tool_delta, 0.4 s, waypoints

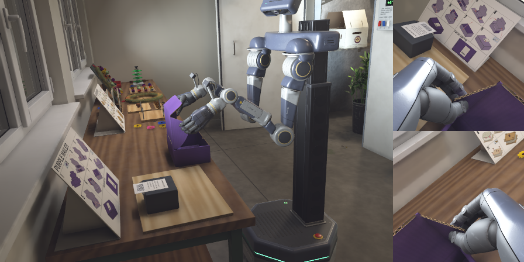R -151 407 1655, -53 55 -65, -73 8 67, 0, tips 15 39 124, 21 52 126, 4 53 124, -13 53 122, -28 49 110. L -87 408 1373, -76 54 36, 37 -9 92, 0, tips 15 -38 124, 21 -52 124, 5 -52 125, -13 -52 121, -28 -50 109. Base. Camera 1346, -2 30 95, 100 7 0

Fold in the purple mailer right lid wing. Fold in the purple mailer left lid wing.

R483468507482515526501t501514494i499490496m500498499r501498500 L482532507518516475500t502488495i499504498m500505498r501502500l500500500
